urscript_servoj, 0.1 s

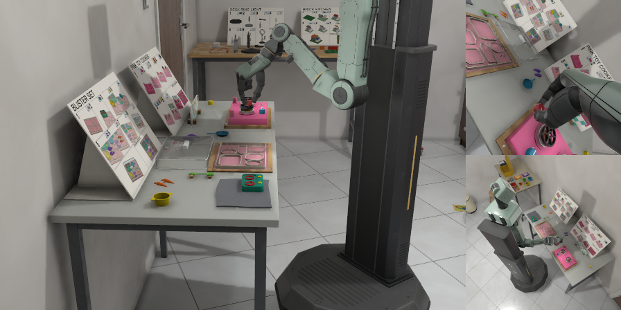R joints 81 -5 130 31 -99 -58, 246 -345 119, -3 -16 -99, 97 -24 1, 7, tips 21 38 148, 22 73 150, 8 54 76, -13 52 67. Torso joints 679. Base. Camera 1319 1229 601, -50 -79 -35, -84 54 -1
servoj([1.4078, -0.0937, 2.2707, 0.5412, -1.7231, -1.0131])
rq_move(239)
set_thumb([0.021, 0.038, 0.148])
set_index([0.022, 0.073, 0.150])
set_middle([0.008, 0.054, 0.076])
set_ring([-0.013, 0.052, 0.067])
set_torso([0.679])
set_base([0.000, 0.000, 0.0000])

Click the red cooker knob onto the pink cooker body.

servoj([1.5597, -0.0206, 2.1914, 0.6238, -1.8221, -1.1782])
rq_move(255)
set_thumb([0.025, 0.060, 0.141])
set_index([0.025, 0.052, 0.142])
set_base([0.000, 0.000, -0.0005])
